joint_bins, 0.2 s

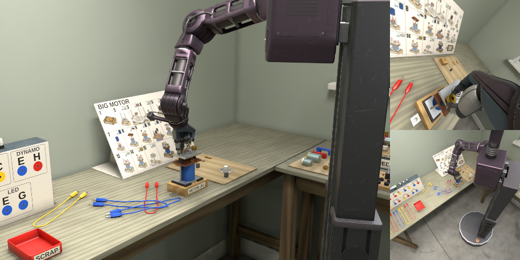R joints 78 25 -142 88 -111 70 -4, 404 -246 152, 0 0 -100, -11 -99 0, 7, tips 13 25 104, 14 53 105, 5 37 53, -9 35 47, -18 35 43. Torso joints 925. Base. Camera 66 1108 599, 20 -94 -26, -98 -21 0

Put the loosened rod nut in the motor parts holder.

129 130 130 132 124 131 126 0 128 128 128 128 128 128 128 128 128 128 128 128 128 128 128 128 128 128 128
